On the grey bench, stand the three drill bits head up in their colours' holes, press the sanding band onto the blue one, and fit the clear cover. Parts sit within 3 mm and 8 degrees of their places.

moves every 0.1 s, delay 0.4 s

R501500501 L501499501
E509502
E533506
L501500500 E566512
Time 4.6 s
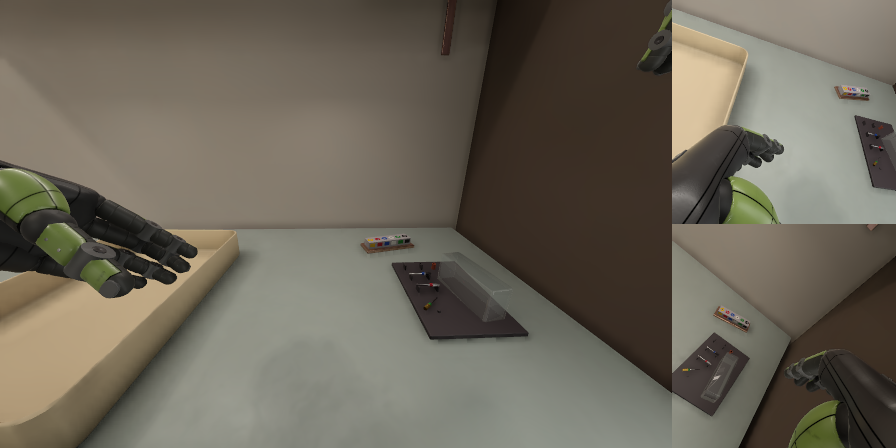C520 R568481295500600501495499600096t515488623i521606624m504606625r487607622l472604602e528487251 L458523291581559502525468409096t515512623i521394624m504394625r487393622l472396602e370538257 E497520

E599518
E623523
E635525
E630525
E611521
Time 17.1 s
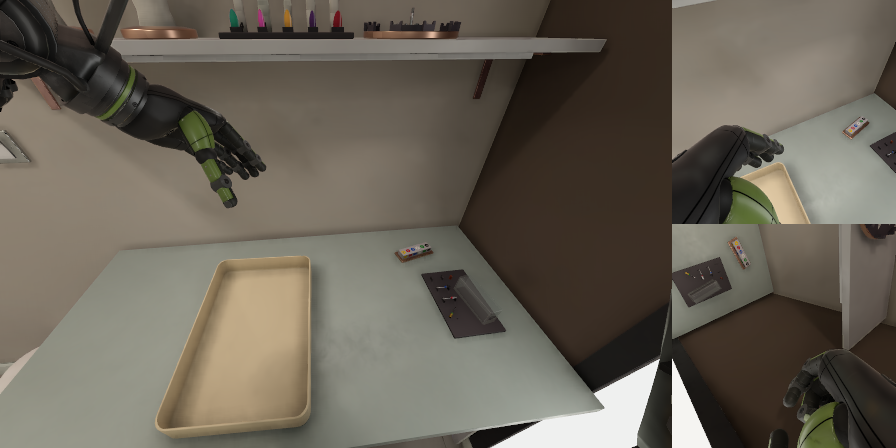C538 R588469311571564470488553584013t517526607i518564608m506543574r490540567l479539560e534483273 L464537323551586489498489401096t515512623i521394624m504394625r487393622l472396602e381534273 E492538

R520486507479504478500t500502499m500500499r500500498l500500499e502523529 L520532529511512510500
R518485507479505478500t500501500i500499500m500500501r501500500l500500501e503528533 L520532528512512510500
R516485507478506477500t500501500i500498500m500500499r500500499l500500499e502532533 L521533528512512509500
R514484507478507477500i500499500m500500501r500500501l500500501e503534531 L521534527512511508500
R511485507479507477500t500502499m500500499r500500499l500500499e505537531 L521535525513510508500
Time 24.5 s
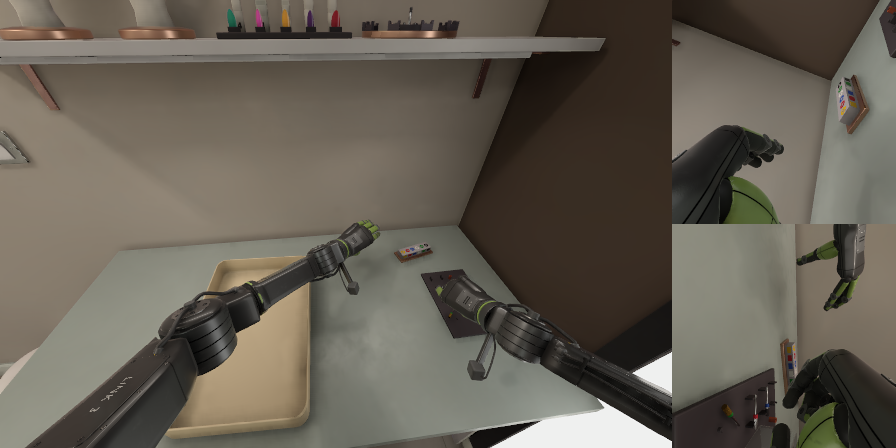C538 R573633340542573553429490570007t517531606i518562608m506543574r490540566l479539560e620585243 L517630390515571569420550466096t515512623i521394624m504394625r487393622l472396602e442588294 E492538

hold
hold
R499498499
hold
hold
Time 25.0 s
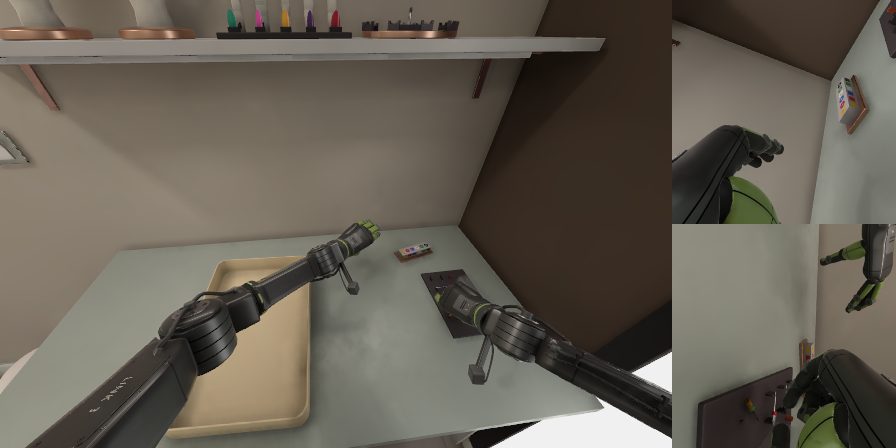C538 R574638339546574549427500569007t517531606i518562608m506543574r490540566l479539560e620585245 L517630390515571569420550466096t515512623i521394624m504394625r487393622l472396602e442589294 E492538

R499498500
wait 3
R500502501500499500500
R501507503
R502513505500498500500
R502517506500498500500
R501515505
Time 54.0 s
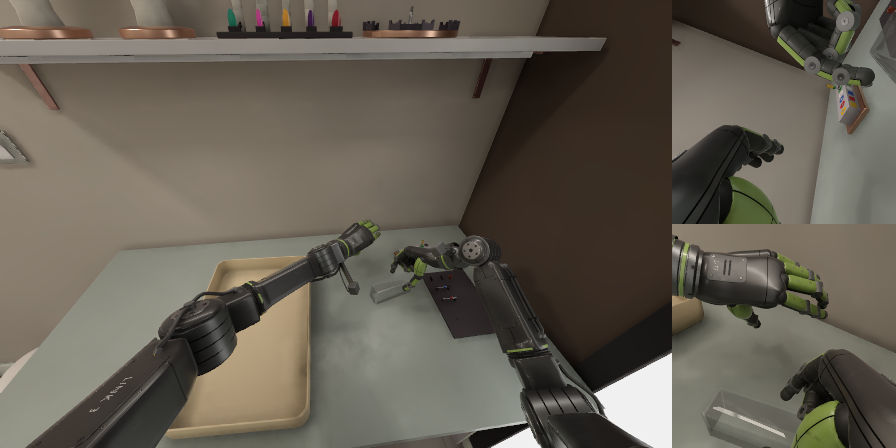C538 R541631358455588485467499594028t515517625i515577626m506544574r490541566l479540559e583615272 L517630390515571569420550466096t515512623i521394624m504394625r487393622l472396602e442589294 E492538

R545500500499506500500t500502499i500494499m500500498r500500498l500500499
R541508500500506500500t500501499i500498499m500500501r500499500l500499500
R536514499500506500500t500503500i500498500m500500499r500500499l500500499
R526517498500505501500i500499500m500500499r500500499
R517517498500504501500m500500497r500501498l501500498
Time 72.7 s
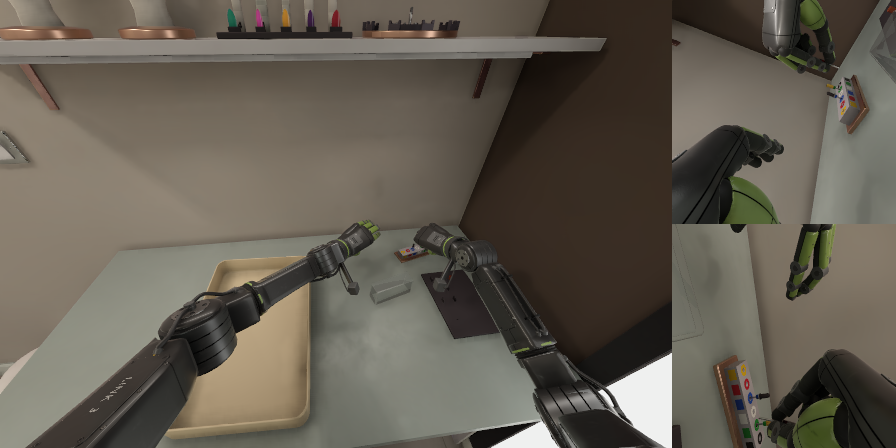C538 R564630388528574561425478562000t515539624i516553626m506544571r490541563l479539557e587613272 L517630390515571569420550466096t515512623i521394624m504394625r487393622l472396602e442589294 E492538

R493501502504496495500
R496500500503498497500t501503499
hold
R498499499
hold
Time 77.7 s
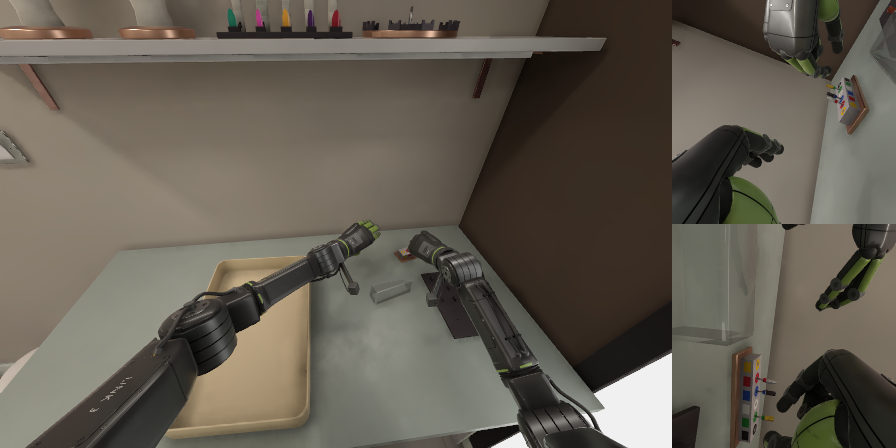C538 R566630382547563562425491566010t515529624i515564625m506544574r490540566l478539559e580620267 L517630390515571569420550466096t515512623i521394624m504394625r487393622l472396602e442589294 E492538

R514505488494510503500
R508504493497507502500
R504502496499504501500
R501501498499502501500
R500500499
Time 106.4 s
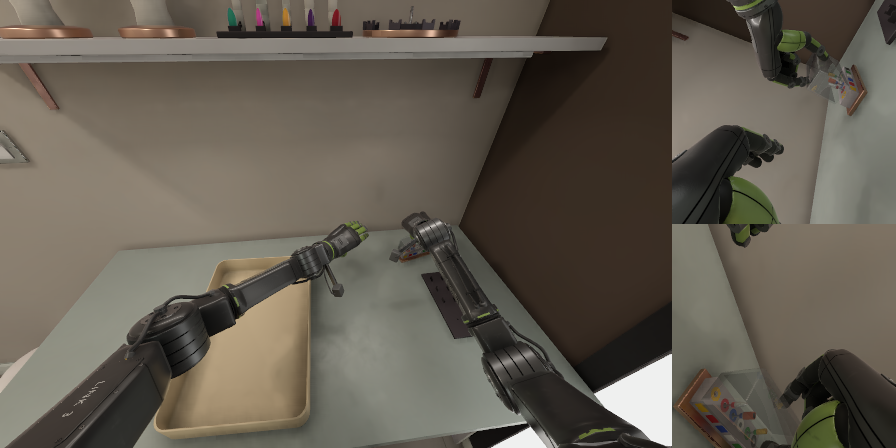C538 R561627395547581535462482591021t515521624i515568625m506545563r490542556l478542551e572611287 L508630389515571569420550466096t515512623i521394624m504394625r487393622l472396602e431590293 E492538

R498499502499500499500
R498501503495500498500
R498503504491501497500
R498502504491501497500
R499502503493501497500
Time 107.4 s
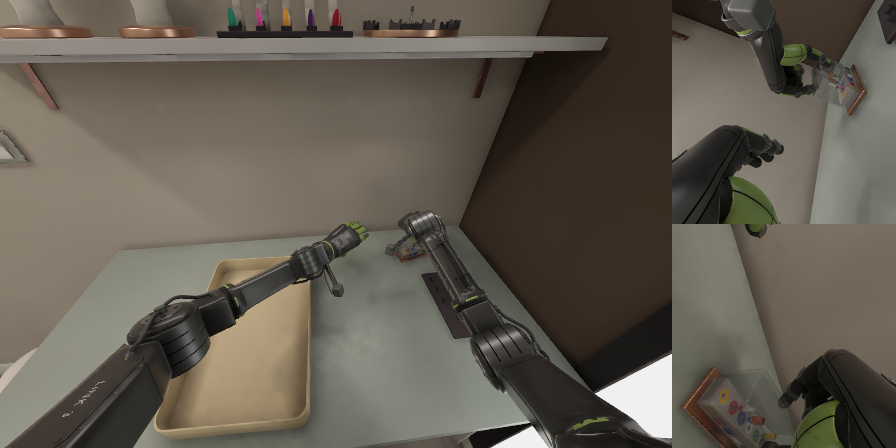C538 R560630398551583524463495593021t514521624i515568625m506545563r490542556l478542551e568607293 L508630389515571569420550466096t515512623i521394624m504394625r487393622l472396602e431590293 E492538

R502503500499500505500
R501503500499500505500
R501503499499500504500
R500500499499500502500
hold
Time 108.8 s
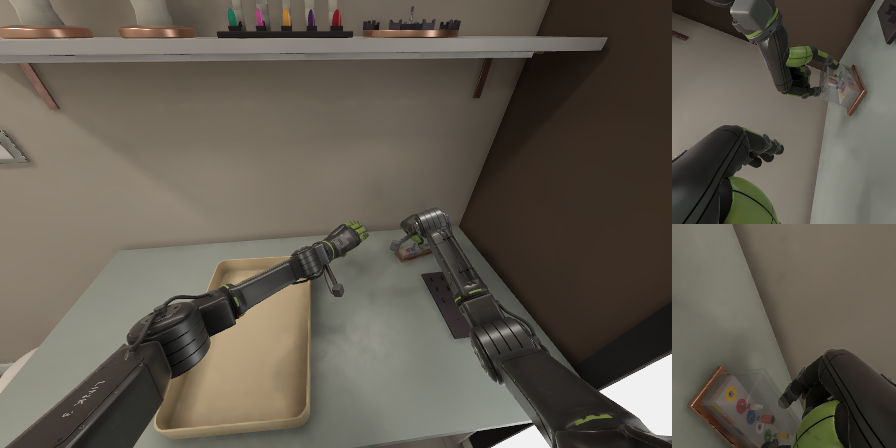C538 R562634398544588518463499593022t514520625i514569626m506545563r490542556l478542551e568605295 L508630389515571569420550466096t515512623i521394624m504394625r487393622l472396602e431590293 E492538

Ri500502500m500500506r500500504l501499503
Rm500500505r500500503l500500503
Rm500499504r500500502l500500502
R499496499r500500502
R499492499
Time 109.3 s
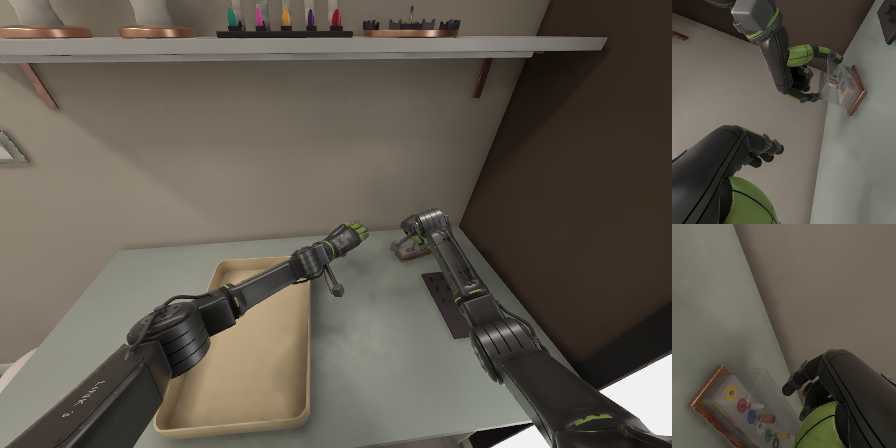C538 R562634398544588518463499593042t515508624i515585626m506544568r490542560l478540554e568605295 L508630388515571569420550466096t515512623i521394624m504394625r487393622l472396602e431590293 E492538

R499485498l501500501
R499479496r500499501
R497472491l501500501
R494468486r500499501
R492465480r500499501
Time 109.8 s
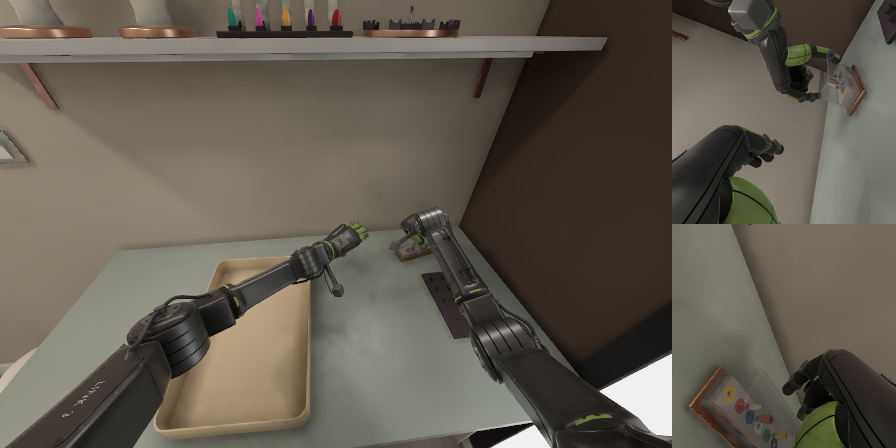C538 R562634398544588518463499593041t515508625i515585625m506543574r490542564l478540558e568605295 L508630388515571569420550466096t515512623i521394624m504394625r487393622l472396602e431590293 E492538

R491463477
R491465477
R491468479
R493476484
R496483490
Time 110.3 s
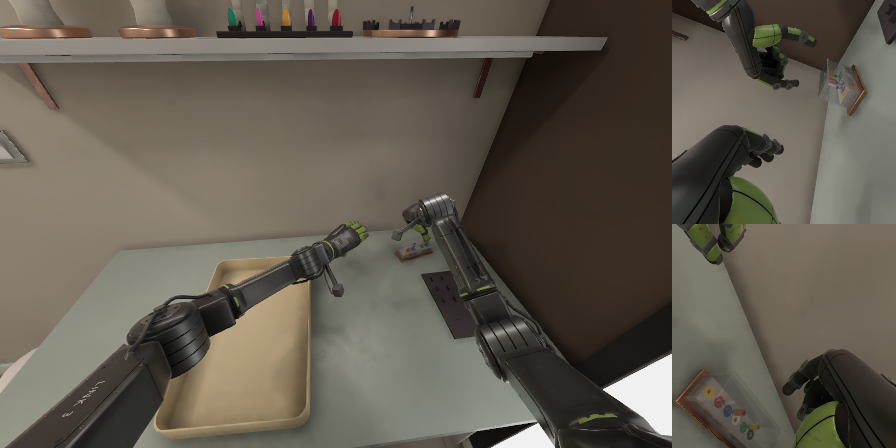C538 R560619393544588519463498593041t515508625i515585625m506543574r490541566l479539559e570604295 L508630388515571569420550466096t515512623i521394624m504394625r487393622l472396602e431590293 E492538

R498492495
hold
hold
hold
R499498498
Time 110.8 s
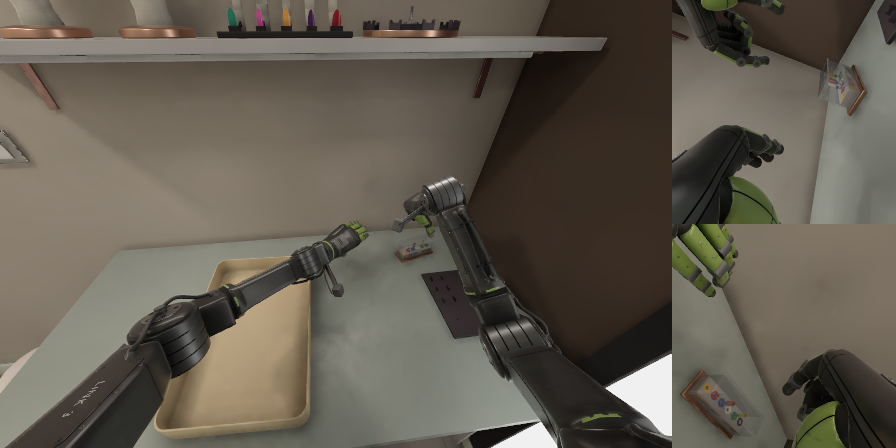C538 R556605384544588519463498593041t515508625i515585625m506543574r490540566l479539559e571603295 L508630389515571569420550466096t515512623i521394624m504394625r487393622l472396602e431590293 E492538

hold
hold
R499499499
hold
hold
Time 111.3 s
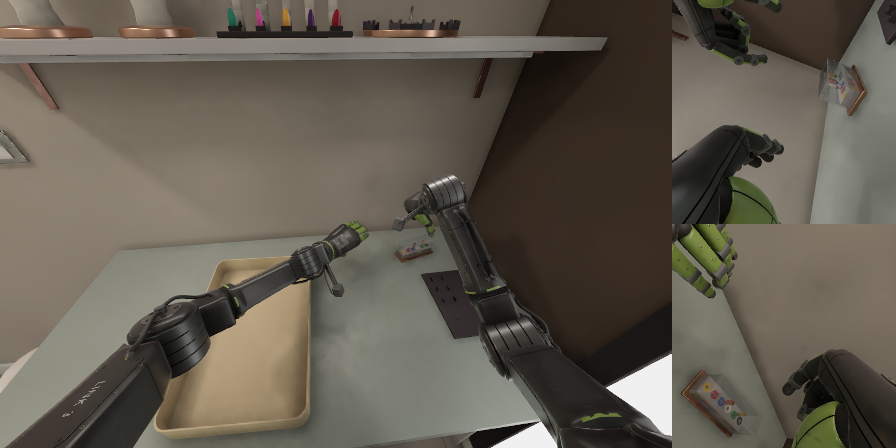C538 R556604383544588518464499593041t515508625i515585625m506543574r490540566l479539559e571603295 L508630389515571569420550466096t515512623i521394624m504394625r487393622l472396602e431590293 E492538

hold
hold
hold
hold
hold
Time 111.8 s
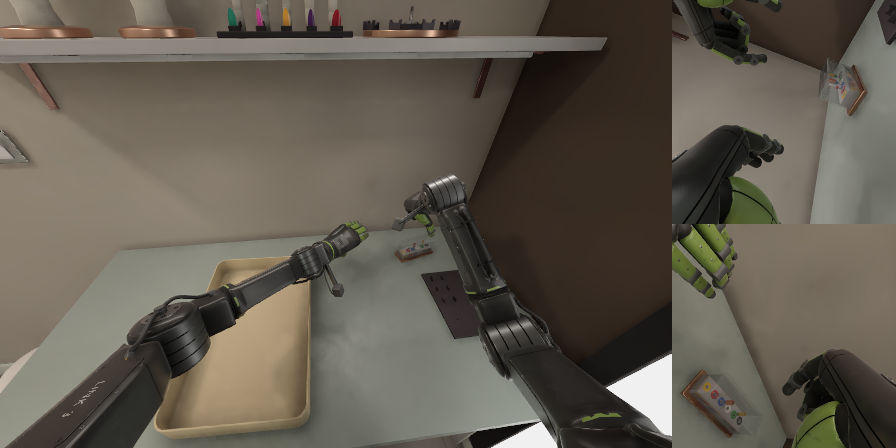C538 R556604383544588518464499593041t515508625i515585625m506543574r490540566l479539559e571603295 L508630389515571569420550466096t515512623i521394624m504394625r487393622l472396602e431590293 E492538

done
